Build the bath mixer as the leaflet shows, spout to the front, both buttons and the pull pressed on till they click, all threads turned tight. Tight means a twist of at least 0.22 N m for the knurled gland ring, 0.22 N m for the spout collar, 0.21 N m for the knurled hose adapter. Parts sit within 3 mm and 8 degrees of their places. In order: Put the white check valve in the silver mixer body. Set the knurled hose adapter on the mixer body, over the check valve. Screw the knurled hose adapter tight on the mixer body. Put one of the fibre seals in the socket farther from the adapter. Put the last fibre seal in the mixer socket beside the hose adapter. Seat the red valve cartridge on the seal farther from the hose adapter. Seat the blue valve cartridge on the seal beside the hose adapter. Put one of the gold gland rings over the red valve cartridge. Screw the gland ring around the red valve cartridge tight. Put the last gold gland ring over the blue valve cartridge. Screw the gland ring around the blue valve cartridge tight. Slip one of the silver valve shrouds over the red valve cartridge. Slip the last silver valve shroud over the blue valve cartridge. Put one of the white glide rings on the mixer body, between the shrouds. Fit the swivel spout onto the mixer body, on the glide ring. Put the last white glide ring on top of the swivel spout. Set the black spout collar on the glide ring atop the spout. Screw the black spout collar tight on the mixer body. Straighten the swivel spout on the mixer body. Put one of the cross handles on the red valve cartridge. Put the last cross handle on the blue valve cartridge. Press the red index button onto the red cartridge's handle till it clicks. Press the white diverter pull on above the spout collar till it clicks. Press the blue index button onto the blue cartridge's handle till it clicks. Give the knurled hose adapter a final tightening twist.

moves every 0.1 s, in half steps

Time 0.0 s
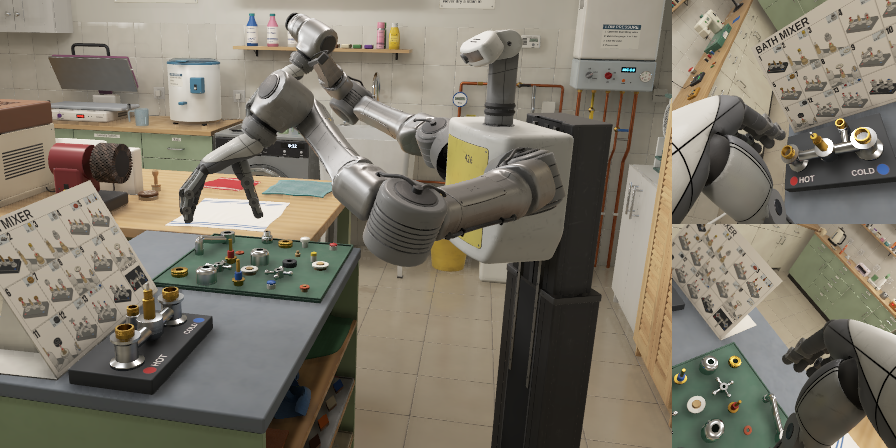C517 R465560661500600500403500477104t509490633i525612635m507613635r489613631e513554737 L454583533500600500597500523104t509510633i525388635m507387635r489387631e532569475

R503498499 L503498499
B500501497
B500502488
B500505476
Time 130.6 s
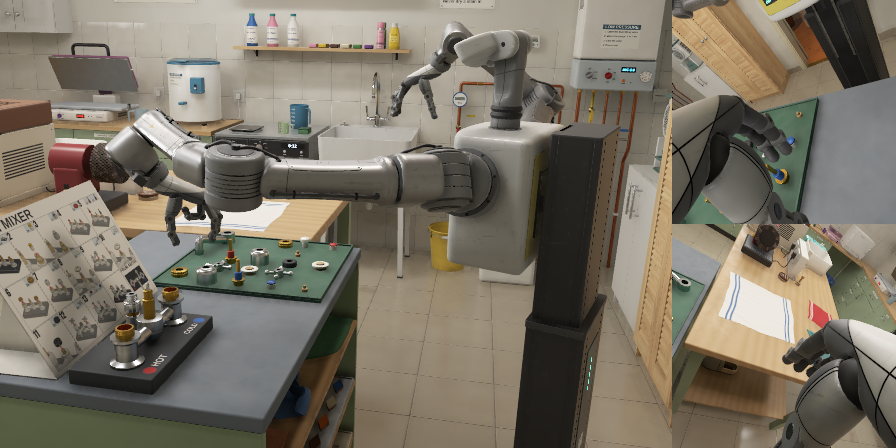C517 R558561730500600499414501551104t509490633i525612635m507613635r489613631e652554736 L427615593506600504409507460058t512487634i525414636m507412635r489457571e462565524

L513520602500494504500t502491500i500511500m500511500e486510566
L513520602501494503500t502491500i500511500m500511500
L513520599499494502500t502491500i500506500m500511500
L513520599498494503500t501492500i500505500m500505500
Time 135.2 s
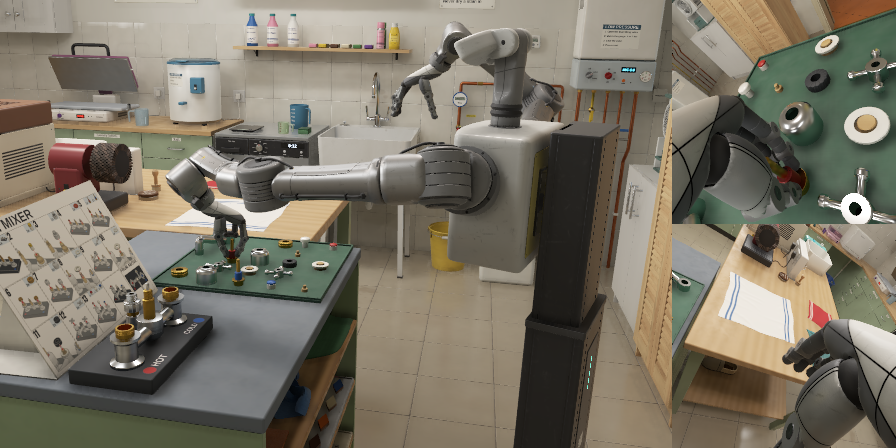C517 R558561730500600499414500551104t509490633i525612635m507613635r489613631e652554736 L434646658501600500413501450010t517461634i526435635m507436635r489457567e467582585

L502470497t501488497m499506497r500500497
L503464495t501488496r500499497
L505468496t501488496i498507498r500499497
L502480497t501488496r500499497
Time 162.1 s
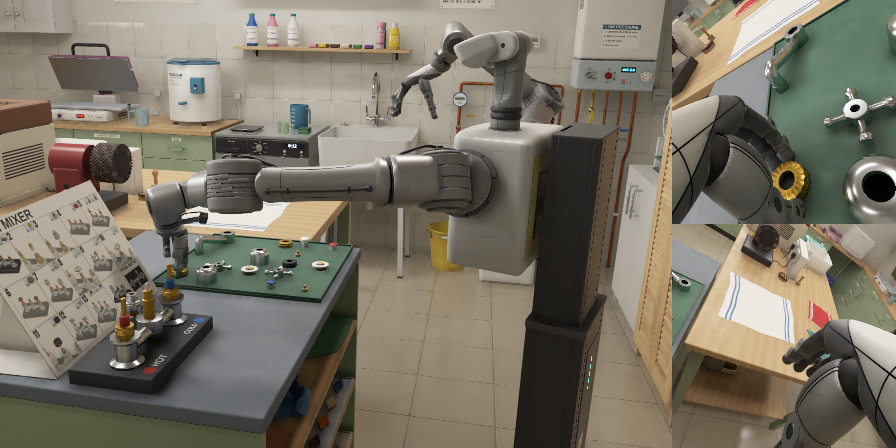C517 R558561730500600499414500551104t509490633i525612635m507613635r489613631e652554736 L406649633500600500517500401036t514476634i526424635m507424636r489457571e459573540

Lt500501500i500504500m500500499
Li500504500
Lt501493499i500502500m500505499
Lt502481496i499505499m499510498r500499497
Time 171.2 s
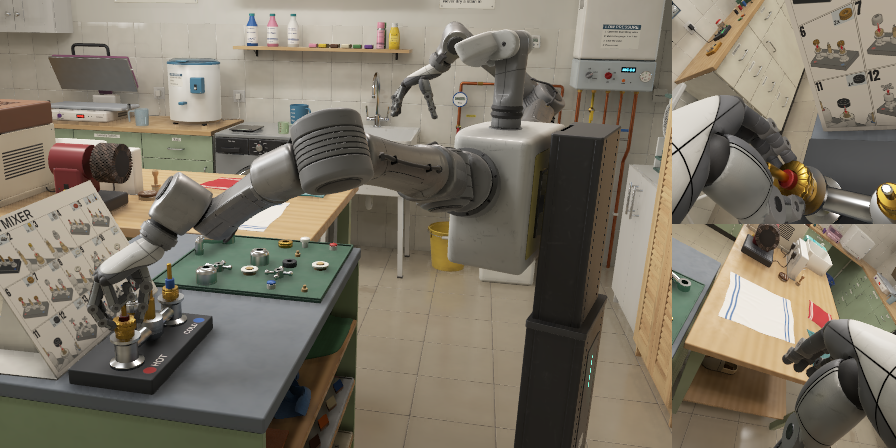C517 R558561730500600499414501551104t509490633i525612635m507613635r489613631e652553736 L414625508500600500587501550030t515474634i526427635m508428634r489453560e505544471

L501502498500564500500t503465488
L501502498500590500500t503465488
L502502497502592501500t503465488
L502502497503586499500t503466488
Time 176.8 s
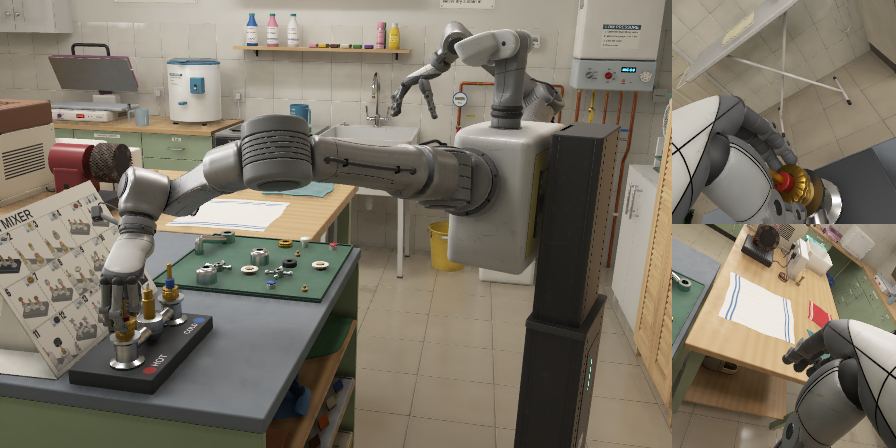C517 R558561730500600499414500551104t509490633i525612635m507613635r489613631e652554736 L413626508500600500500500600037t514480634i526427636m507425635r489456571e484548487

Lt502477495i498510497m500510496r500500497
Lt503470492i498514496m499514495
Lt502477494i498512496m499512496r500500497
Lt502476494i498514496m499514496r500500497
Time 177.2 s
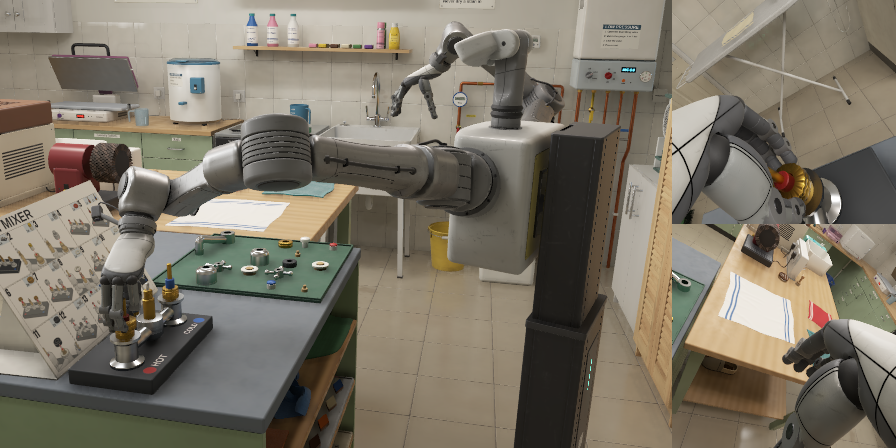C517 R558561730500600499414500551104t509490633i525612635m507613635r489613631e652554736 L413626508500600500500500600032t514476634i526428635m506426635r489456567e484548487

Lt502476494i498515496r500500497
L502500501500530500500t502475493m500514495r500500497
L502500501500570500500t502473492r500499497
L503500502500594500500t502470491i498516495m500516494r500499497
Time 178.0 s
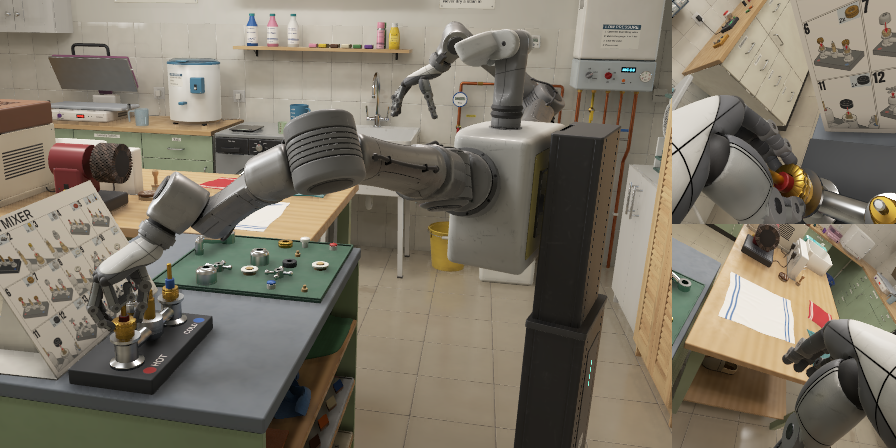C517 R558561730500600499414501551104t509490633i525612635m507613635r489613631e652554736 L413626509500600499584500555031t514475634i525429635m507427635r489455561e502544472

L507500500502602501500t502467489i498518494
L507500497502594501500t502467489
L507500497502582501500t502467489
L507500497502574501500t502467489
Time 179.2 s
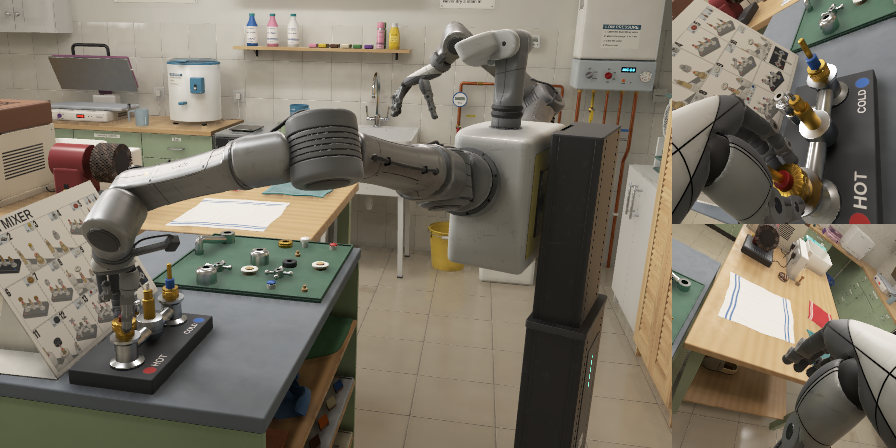C517 R558561730500600499414500551104t509490633i525612635m507613635r489613631e652554736 L414626509500600500535500406030t515474634i527429635m507426635r488453560e502544472

L501500494501600498500t501468489
L501500494499602497500t501469489
L501502494498602499500t501468489
L501502494500602500500t501471491i496516495m499518493
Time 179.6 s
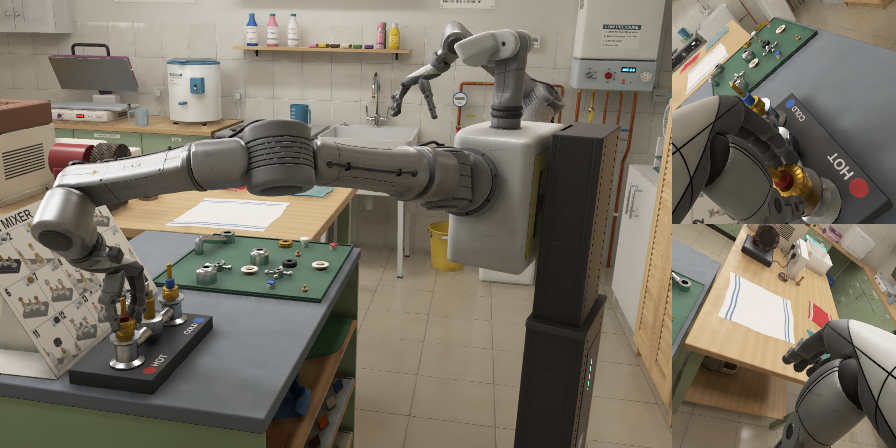C517 R558561730500600499414500551104t509490633i525612635m507613635r489613631e652554736 L414626509499600501461500408030t515474634i527429635m507426636r488453560e485549485

L501500494498578499500t500487497i498507498m500508497e438526568
L500500496498544499500t500500499i501500500m501500500
L499500497498520499500t500501500i501500500m500499500
L502500497i500500499
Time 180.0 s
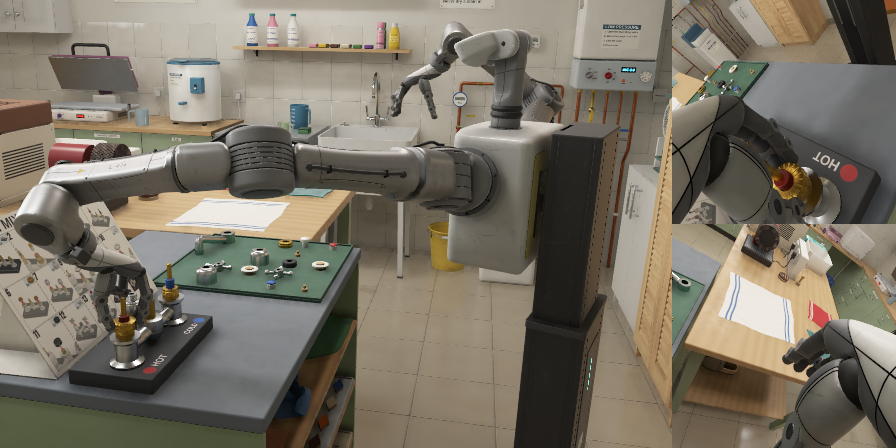C517 R558561730500600499414500551104t509490633i525612635m507613635r489613631e652554736 L414626508500600501436501423034t514476633i528427636m508424636r488453560e477553494

Lt500501500i499500500m499500500
Lt500501500i500499500m500499500
Lt499505500i500494500m500496500r500501502
Li499490499m500494499r500502505
Lt500503500i499492499r500501506
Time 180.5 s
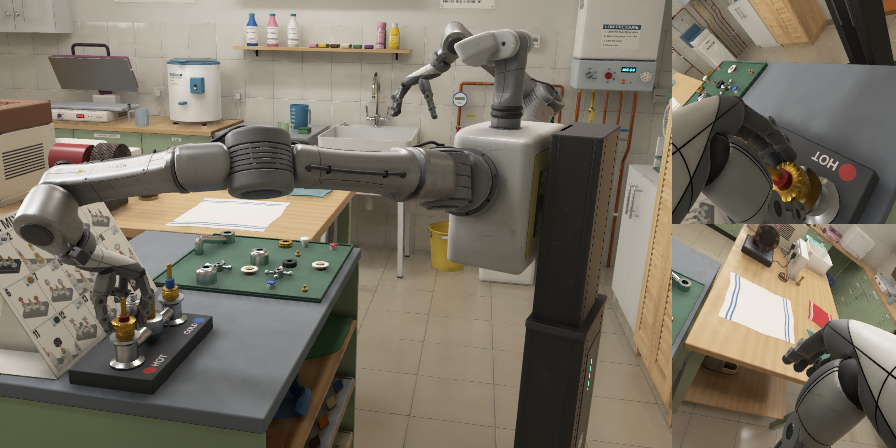C517 R558561730500600499414500551104t509490633i525612635m507613635r489613631e652554736 L414626508500600500436501423043t514480634i527421635m507419636r488454562e477553495

L503498499500496500500i499497500m500499499r501501506
L503498502500462500500m500501500r501501505
L503498502500422500500i499502500r500502504
L505496499500402500500i500501500r500501503
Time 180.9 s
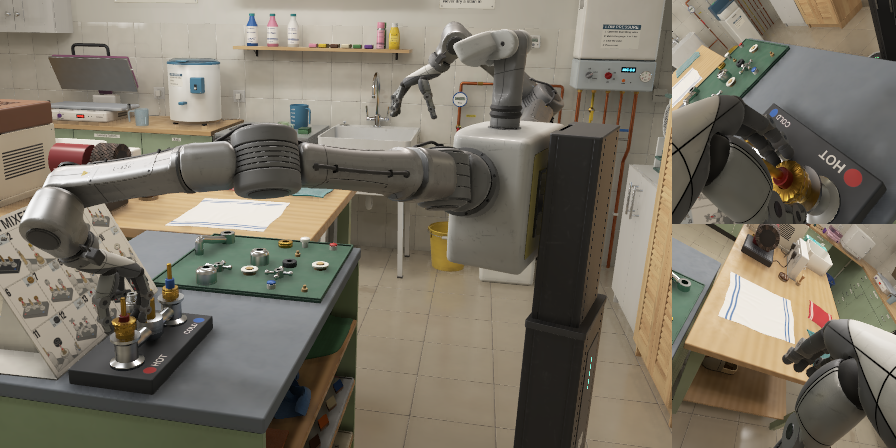C517 R557561730500600499414501551104t509490633i525612635m507613635r489613631e652554736 L414627508501600500460500408046t514480634i526418635m507418635r489456570e482551489

L505494499502398501500
L503496502501398503500
L502496504501398503500
L501496503501406503500
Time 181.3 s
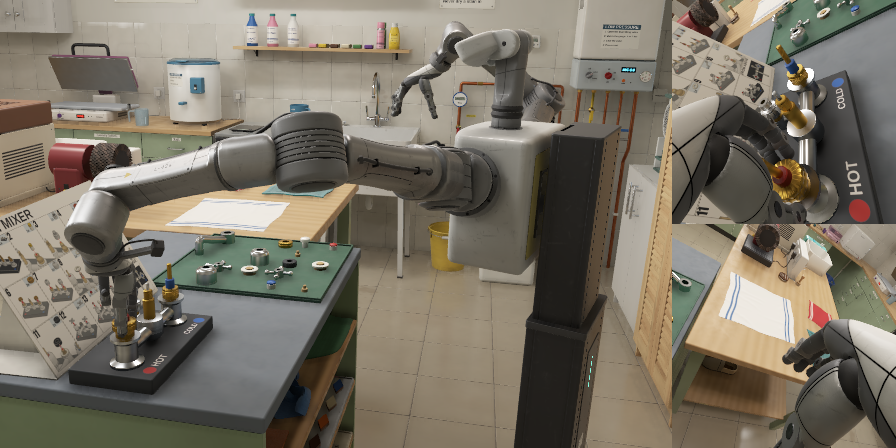C517 R558561730500600499414500551104t509490633i525612635m507613635r489613631e652553736 L414627508501600499524499403046t514480634i526419635m507418635r489456571e499545474

L502496501501418503500
L502498501502424504500
L501496503502432504500
L501494503501436503500
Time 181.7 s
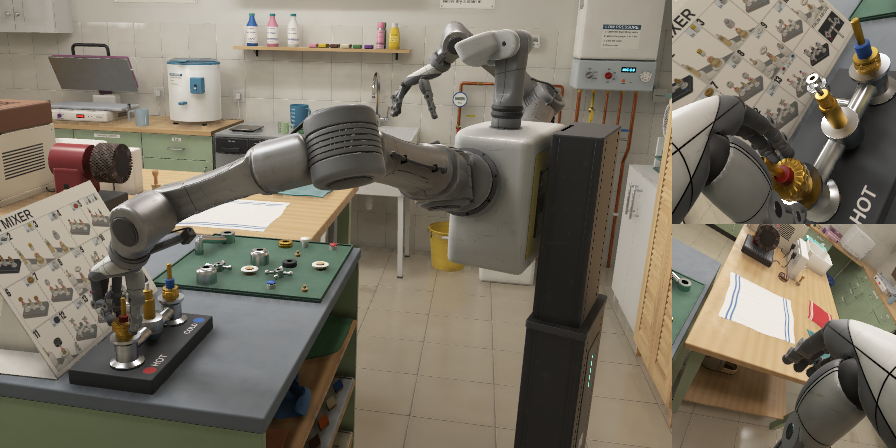C517 R558561730500600499414501551104t509490633i525612635m507613635r489613631e652553736 L414627508501600500579499439046t514480634i526419635m507418635r489456571e510542468

L502496504501438503500
L501498505501436503500
L500498504501432503500
L499496502501428503500
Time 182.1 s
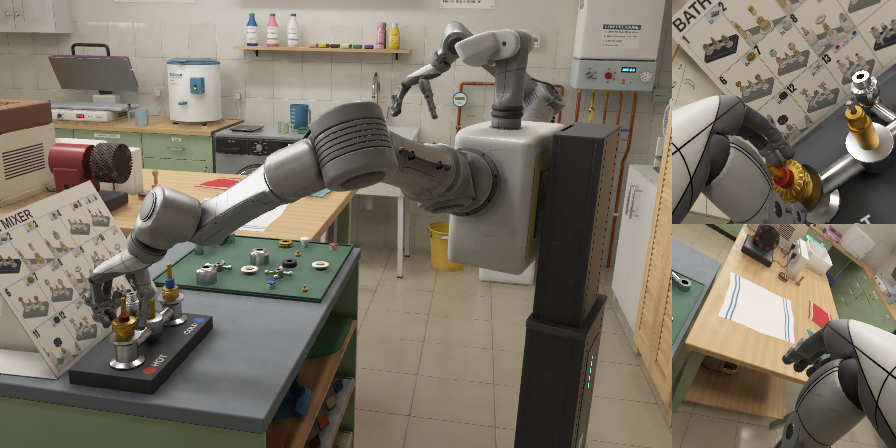C517 R558561730500600499414500551104t509490633i525612635m507613635r489613631e652553736 L414626509501600500598499482046t514480634i526419635m507418635r489456571e512541467

L500498500501418503500
L500498500499406502500
L498498499499398502500
L497498501500398500500e430516542
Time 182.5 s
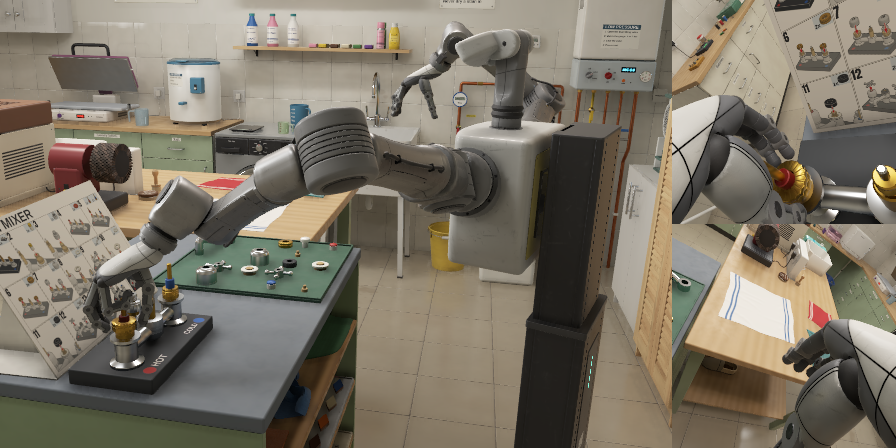C517 R558561730500600499414500551104t509490633i525612635m507613635r489613631e652553736 L413626509499600500588500548046t514480634i526419635m507418635r489456571e504544470

L500498500500398500500
L500494500498398499500t500499500i500501500m500501500
L504500498498398496500t501496500i500504500m500505500
L503498499498404496500i500504500
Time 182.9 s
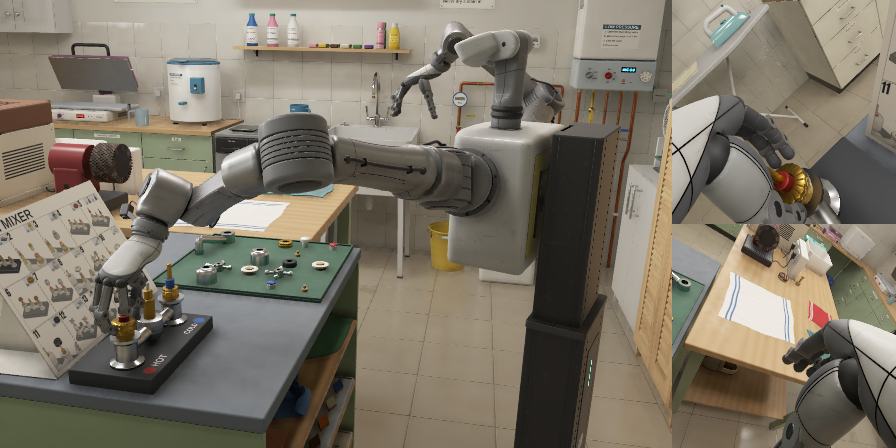C517 R558561730500600499414500551104t509490633i525612635m507613635r489613631e652553736 L413626508499600500531500595043t514480634i526420635m507420635r489456571e490547481

L503498499499434497500t500501500i500504500m500505500
L504498500499468497500i500504500m500505500
L504498500498488499500i500504500m500505500
Li500504500m500502500
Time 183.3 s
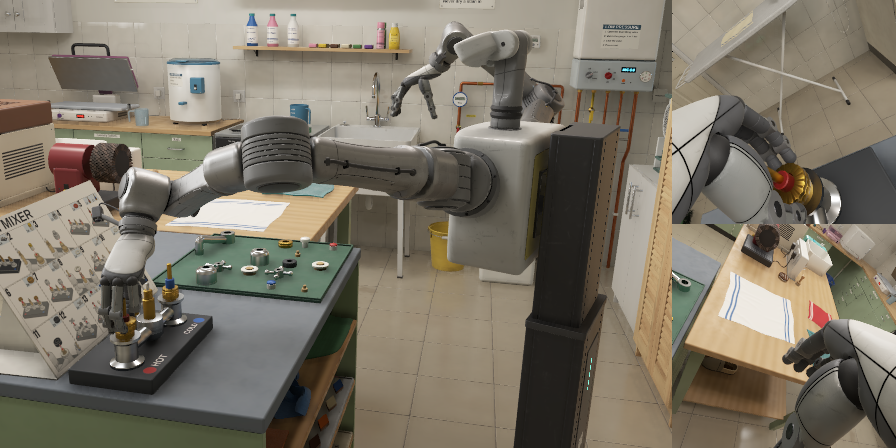C517 R558561730500600499414500551104t509490633i525612635m507613635r489613631e652554736 L413626508500600499500501600038t514480634i526426635m507426636r489456571e484548487

Li500504501m500499500
Li500504500
Lt500493500i499503499m500504499
Lt502479497i498509497m500511497r500500497
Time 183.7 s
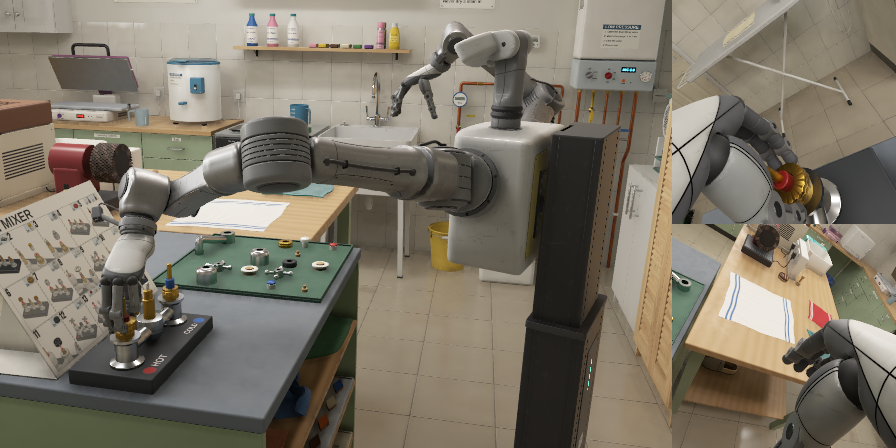C517 R558561730500600499414500551104t509490633i525612635m507613635r489613631e652554736 L413626508500600499500501600037t514479634i526428636m507425636r489456571e484549487

Lt503468491i497515495m499517494
Lt503467490i498517495m499517493r500500497
Lt503467489i498519494m499520492r500500497
Lt503468489r500500497
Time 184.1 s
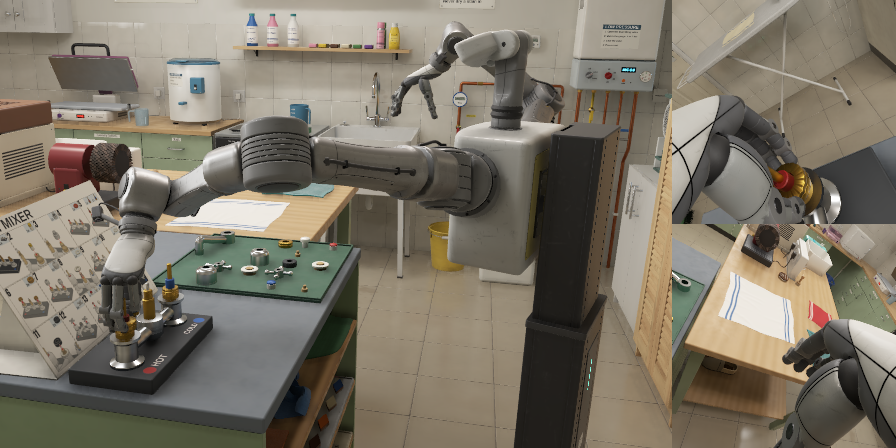C517 R558561730500600499414500551104t509490633i525612635m507613635r489613631e652554736 L413626508500600499500501600031t514475634i526429635m507427635r489456567e484548487

Lt503467489r500500497
L503500499500526500500t503467489r500499497
L502500501500566500500t503467488r500499497
L502500501500594500500t503467488r500499497
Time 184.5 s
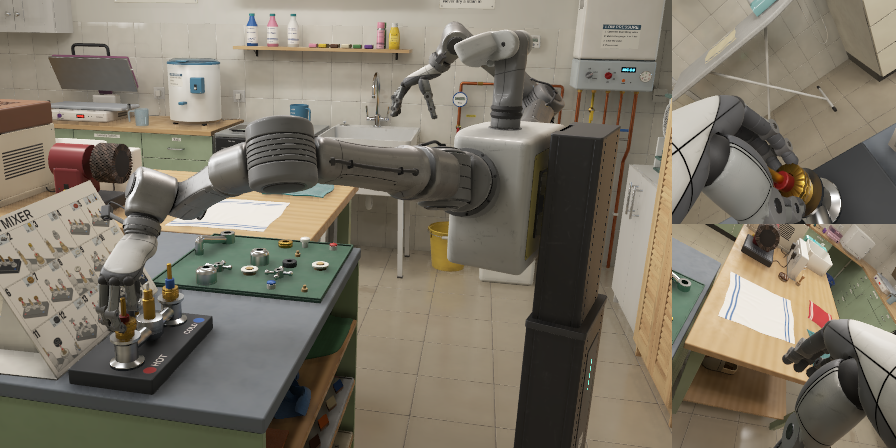C517 R558561730500600499414501551104t509490633i525612635m507613635r489613631e652554736 L413626508500600499513501599030t514475634i527430635m507427635r489456564e488548483

L504500500502602501500t503467488
L504500500502602501500t503467488r500499498
L504500500500602500500t503467489
L506500501500604500500t502467489r500498499
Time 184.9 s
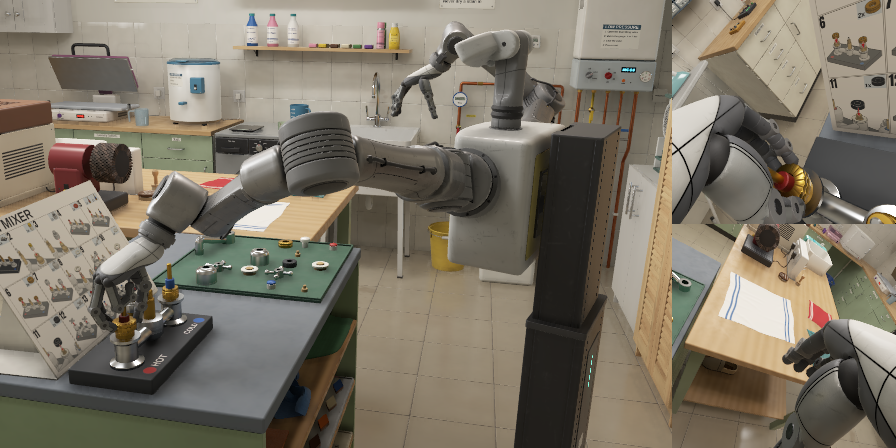C517 R558561730500600499414501551104t509490633i525612635m507613635r489613631e652554736 L413626509500600499582501557030t514475634i527430635m507427635r489454561e502545472

L507500500503604499500t502467489
L507500500503596499500t502467489
L507500500502584501500t502467489
L507500497502574501500t502467489
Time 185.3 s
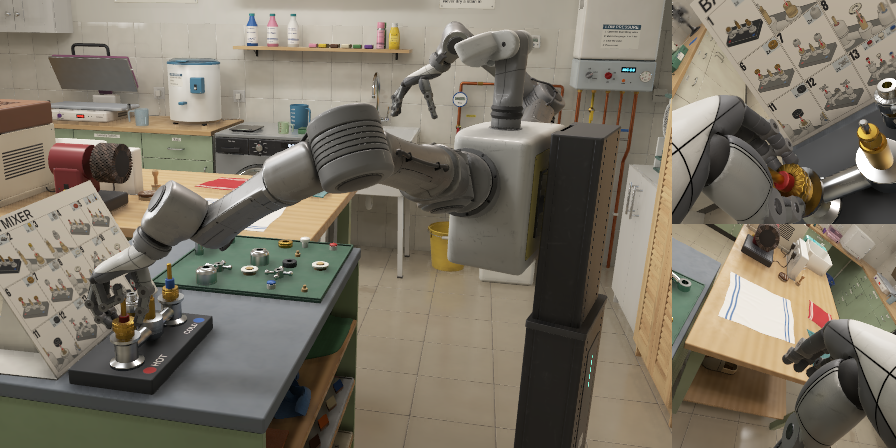C517 R558561730500600499414501551104t509490633i525612635m507613635r489613631e652553736 L413626509500600500600500490030t514475634i527430635m507427635r489453560e511542467

L507502497500568500500t502467489
L506502494500564500500t502467489
L506502494501562498500t502467489
L506502494501564498500t502467489
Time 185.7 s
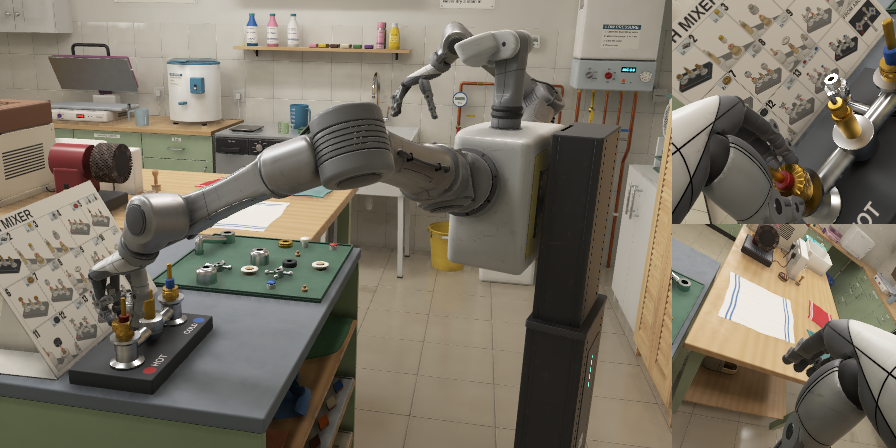C517 R558561730500600499414500551104t509490633i525612635m507613635r489613631e652554736 L414626509500600500584500445030t514475634i527430635m507427635r489453560e511542468

L506502494498568499500t502468489
L506502494498570499500t502467489
L506502494499578497500t502468489e439510535
L504502493499592497500t502468489
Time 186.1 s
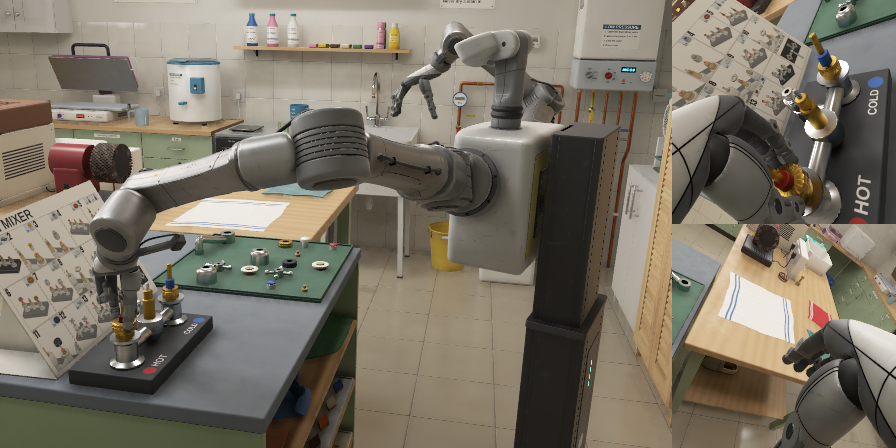C517 R558561730500600499414500551104t509490633i525612635m507613635r489613631e652554736 L414626509499600500552500414030t515474634i527430635m507427635r489453560e502544472

L504502493501600498500t502468489
L504500493501602498500t502468489
L501502494498602499500t502468489
L501502494498602499500t501470490i496516494m500519492e416536585
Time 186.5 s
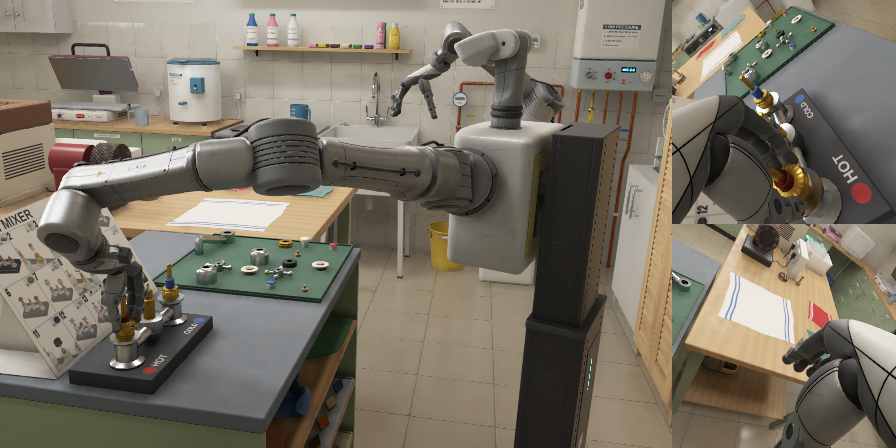C517 R558561730500600499414500551104t509490633i525612635m507613635r489613631e652554736 L414626509499600501472501404030t515474634i527430635m506427636r489453560e485550485

L501500494498580499500t500485497i498508498m500509497
L500500496497548498500t500499500i501500500m499500500
L503502495497522498500t500501500i501500500m499500500
Lm500499500
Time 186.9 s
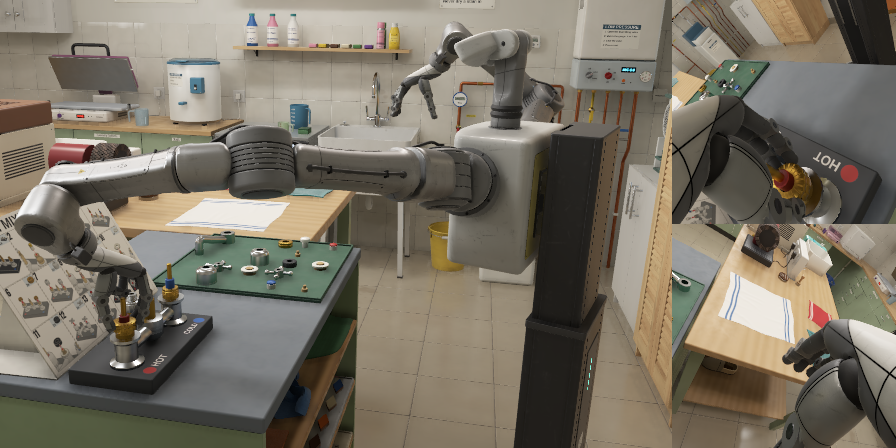C517 R558561730500600499414500551104t509490633i525612635m507613635r489613631e652554736 L414626508500600501436501423033t514476634i527428635m506425636r489453560e477553494

L502500497t500501500i499500500
Li500499500m501499500
Lt499505500i500494500m500496500r500501501
Lt499505500i499490499m500493499r500502505
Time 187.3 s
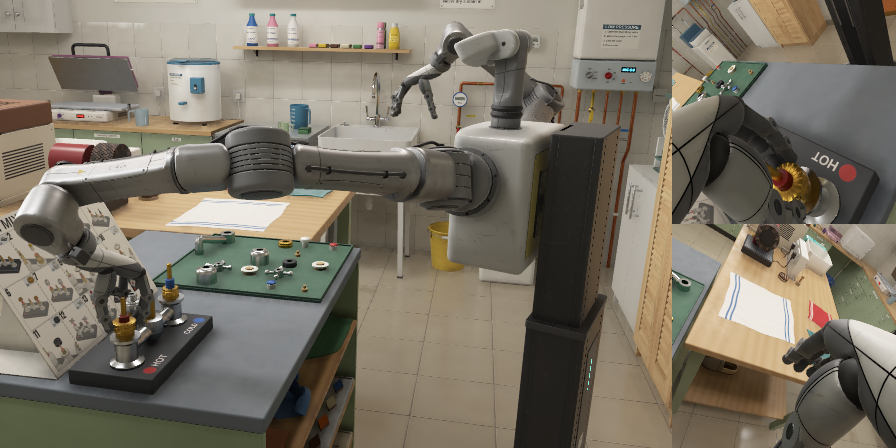C517 R558561730500600499414500551104t509490633i525612635m507613635r489613631e652554736 L414626508501600500436501423037t514478634i527426636m507423636r489453560e477553495

Lt500503500m500493499r500503507
L503498499500494500500i499496500m500498499r500503507
L503498502500458500500t500499500i500500501r500501506
L503498502499420502500
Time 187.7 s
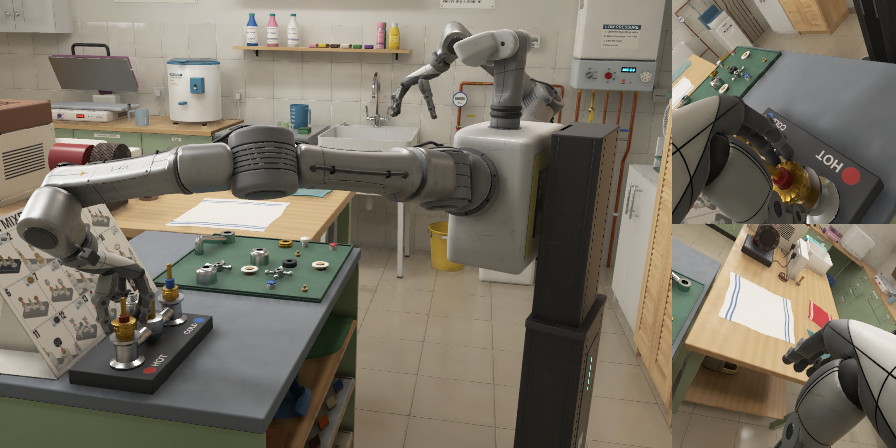C517 R557561730500600499414501551104t509490633i525612635m507613635r489613631e652554736 L414627508501600499453500412046t513481634i526418636m506418635r489457570e479553492

L505496499501402503500i500501500e568464429
L505496499502396501500r500500501
L503496502502396501500
L502496501501398503500
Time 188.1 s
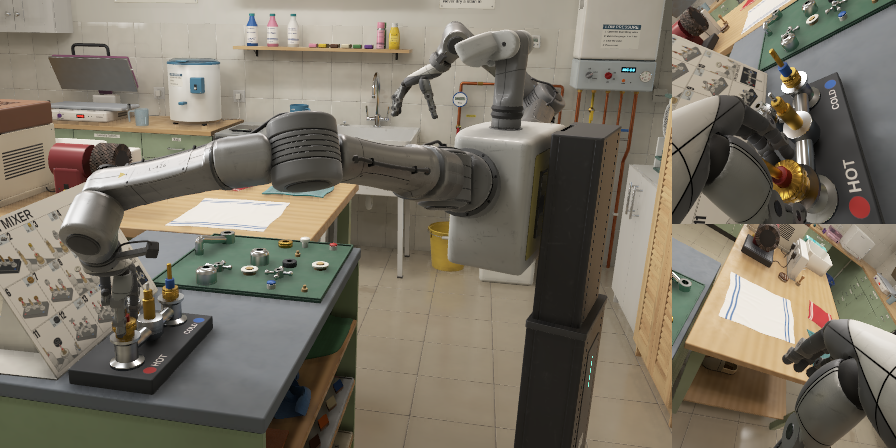C517 R558561730500600499414501551104t509490633i525612635m507613635r489613631e652554736 L414627508501600499526499404045t514480634i526419635m506418635r489456571e495545477

L502496501501408503500
L503496502502420504500
L502498501502426504500
L501498503501432503500
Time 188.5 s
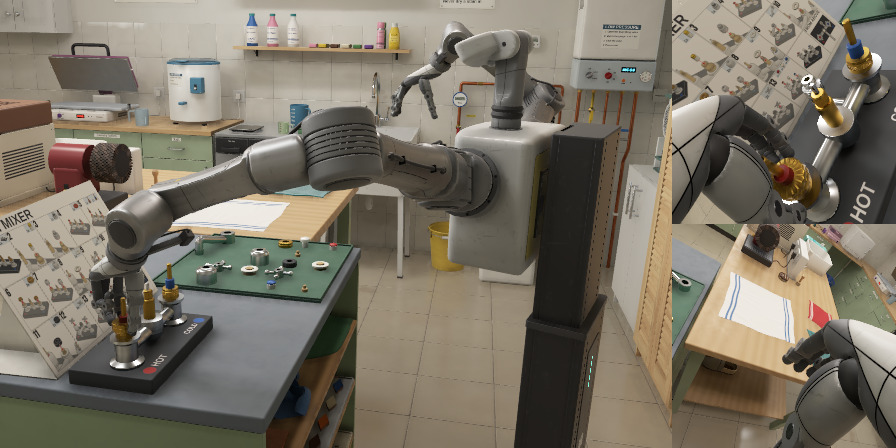C517 R558561730500600499414501551104t509490633i525612635m507613635r489613631e652553736 L414627508501600500576499435045t514480634i526419635m506418635r489456571e508543469

L502496504501436503500
L502496504501438503500
L502498504501436503500
L501498503501432503500
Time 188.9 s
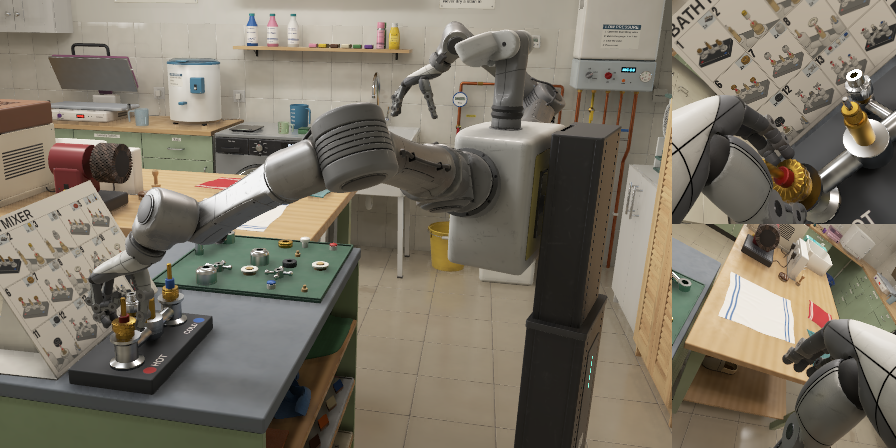C517 R558561730500600499414500551104t509490633i525612635m507613635r489613631e652553736 L414627509501600500597499477045t514480634i526419635m506418635r489456571e512542467

L499498502501426503500
L499498502501416503500
L497498501501404503500
L498498499499398502500
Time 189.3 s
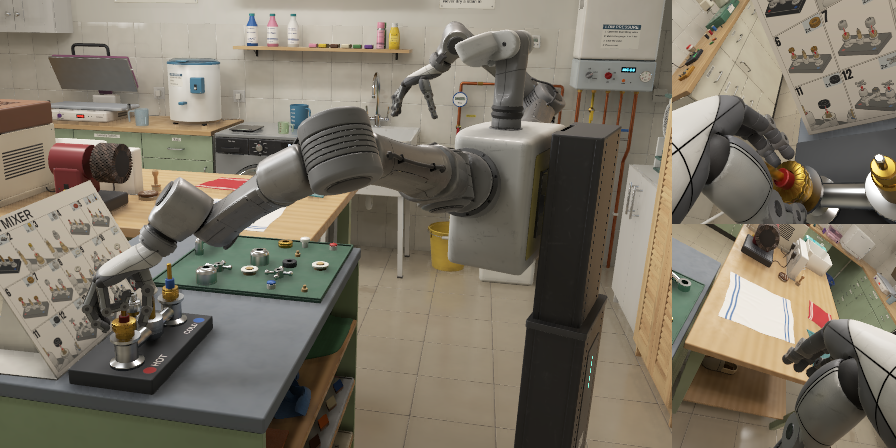C517 R558561730500600499414500551104t509490633i525612635m507613635r489613631e652553736 L413627509499600501591500541045t514480634i526419635m506418635r489456571e507543469

L500498500498398499500e426514544
L501498498498398499500
L500496500498398499500t500498500i500502500m500501500
L503500499499398497500t501496500i500505500m500504500
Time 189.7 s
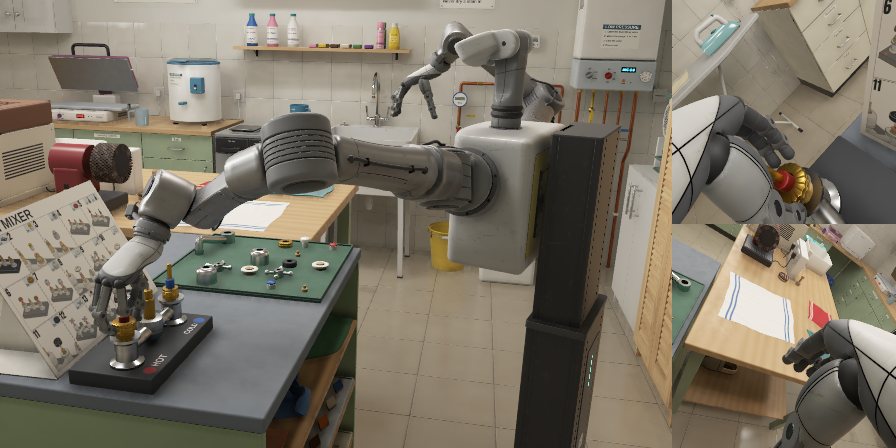C517 R558561730500600499414500551104t509490633i525612635m507613635r489613631e652553736 L413626509499600500538500592044t514479634i526420635m506419635r489456571e493546478

L503498499499408497500t501496500e435510561
L503498499499438497500t500501500i500505500m500504500
L503498499498470499500t500501500i500505500m500504500
L504498500498490499500i500505500m500504500
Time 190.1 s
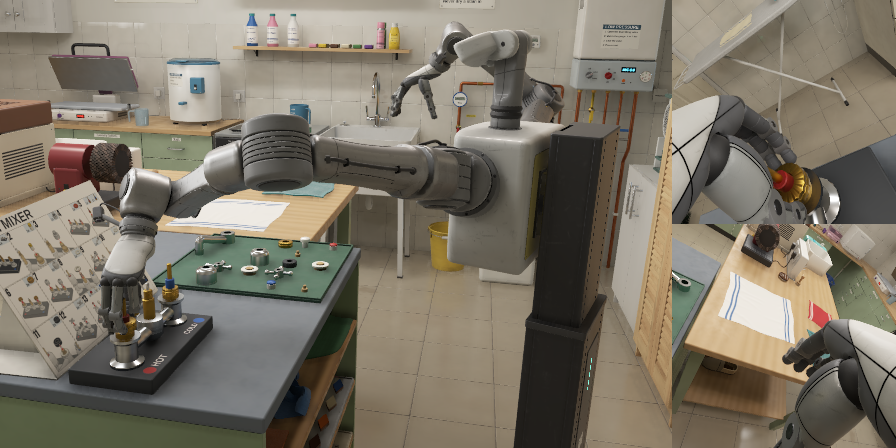C517 R558561730500600499414500551104t509490633i525612635m507613635r489613631e652554736 L413626508499600499500501600037t514479634i526427635m506424635r489456571e484548487

Li500505500m500504500
L502498501i499500500m500504500
L502498501501500498500t501491499i499504499m500503499
Lt502478496i498511497m500508497r500500497
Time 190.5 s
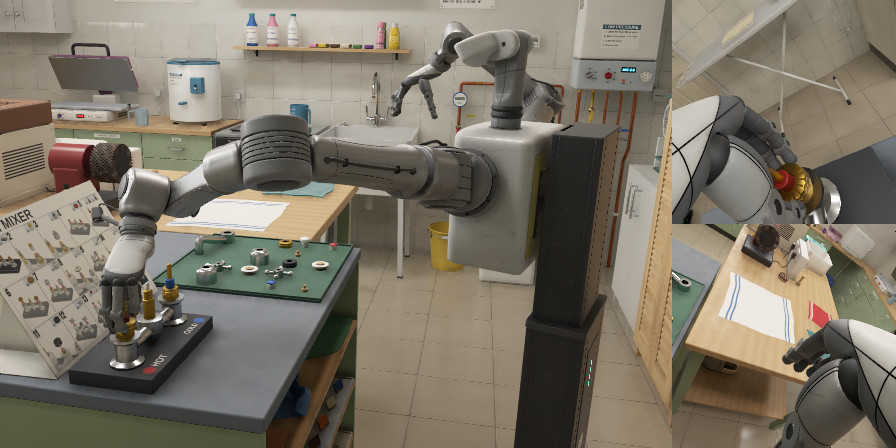C517 R558561730500600499414500551104t509490633i525612635m507613635r489613631e652554736 L413626508500600500500500600034t514477634i526427636m506426635r489456571e484548487

Lt503467490i498517494m500514494
Lt503467489i498518494m500516494r500500497
Lt503466488i497520493m500518493r500500497
L503500499500510500500t503467489i497520494r500500497
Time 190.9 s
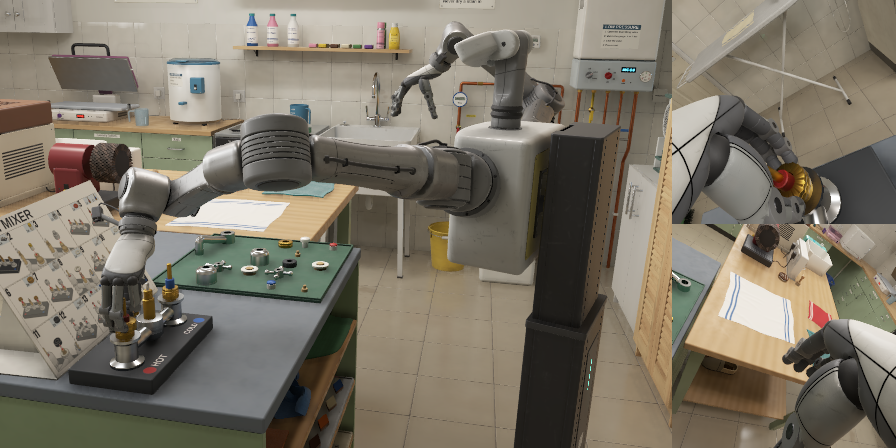C517 R558561730500600499414500551104t509490633i525612635m507613635r489613631e652554736 L413626509500600499501501600030t514474634i526429635m507427635r489456567e484548487

L503500499500546500500t503467489r500500497
L502500501500582500500t503467488i497519494r500499497
L503500499502598501500t503466488r500499497
L504500500502602501500t503466488r500499497
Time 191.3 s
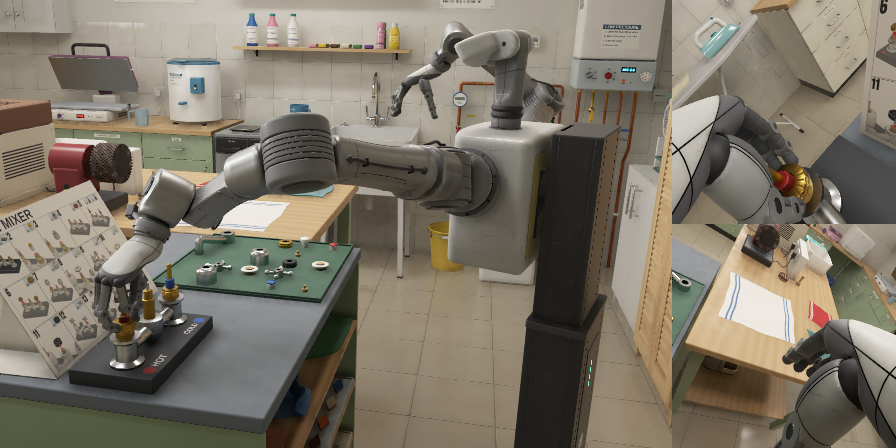C517 R558561730500600499414501551104t509490633i525612635m507613635r489613631e652554736 L413626509500600499556501583030t514475634i527430635m508427635r489455563e493547479

L504502500502604501500t503466488
L504502500503602499500t503466488r500499498
L506502501503602499500t503466488
L506502501502600501500t503466488r500498499
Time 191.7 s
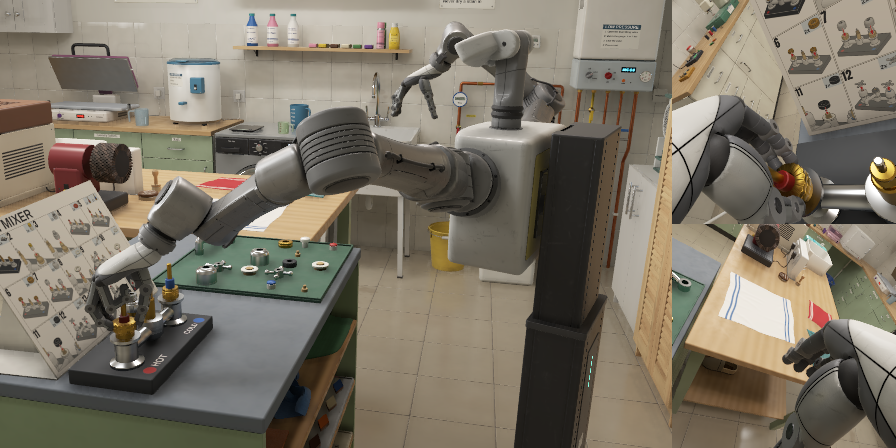C517 R558561730500600499414500551104t509490633i525612635m507613635r489613631e652554736 L413626509500600500595500532030t514475634i527429635m508427635r489454561e507544469

L507500500502590501500t503466488
L505500499500580500500t503466488
L505502499501574498500t503467488
L507502497501566498500t503466488
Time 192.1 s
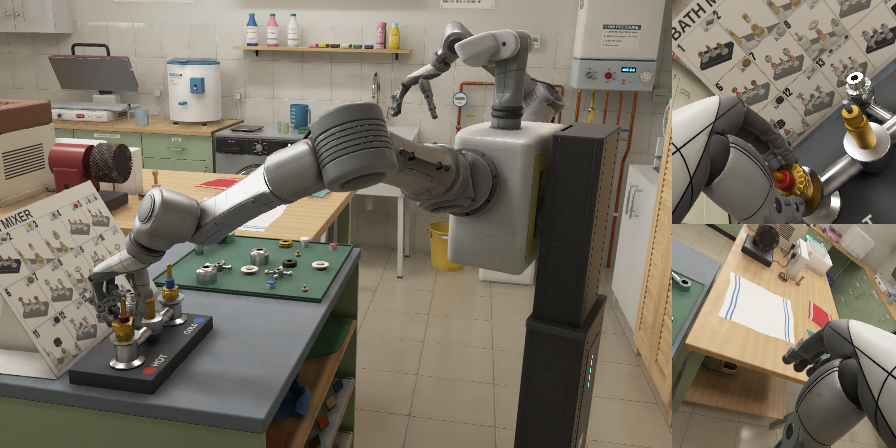C517 R558561730500600499414500551104t509490633i525612635m507613635r489613631e652553736 L414626509500600500594500465030t514475634i527429635m508427635r489453560e512542467

L505502496500562500500t503466488
L506502494500562500500t503466488
L506502494499564497500t504466488
L505502496499568497500t504467488
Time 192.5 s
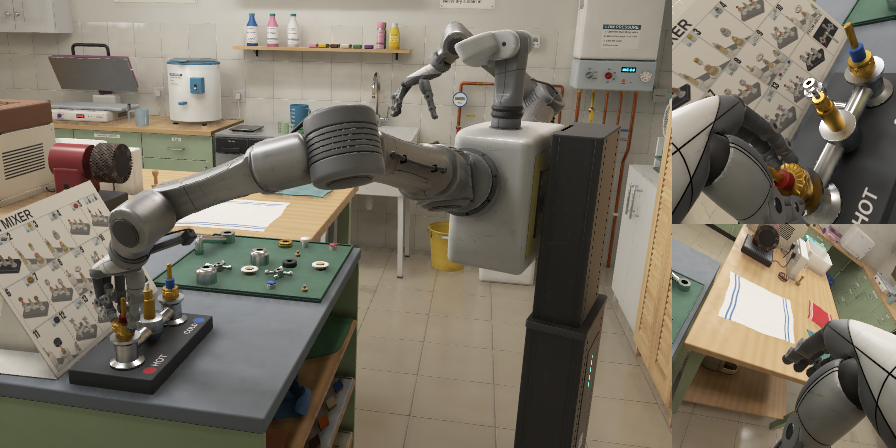C517 R558561730500600499414500551104t509490633i525612635m507613635r489613631e652554736 L414626509499600500568501427030t515474634i527429635m508427635r489453560e509542469

L505502496499574497500t504467488
L506502494499584497500t504467488e432510543
L506502494499596497500t504467488e416516557
L503502495498602499500t504467488
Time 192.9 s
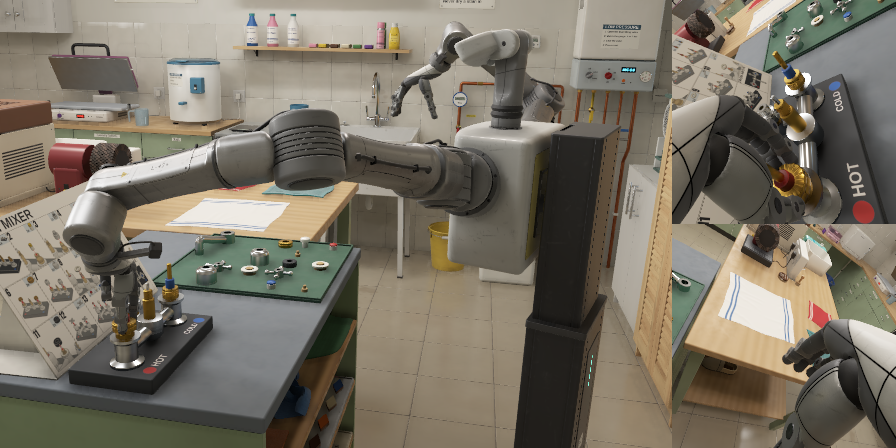C517 R558561730500600499414500551104t509490633i525612635m507613635r489613631e652554736 L414626509499600501510501400030t515474634i527429635m507427635r489453560e496545477

L503502495498602499500t504467488
L503502495497602498500t504467488
L503502495497594498500t502476493i497513496m499513496
L503502495497564498500t501493499i499504499m500504499e446524558
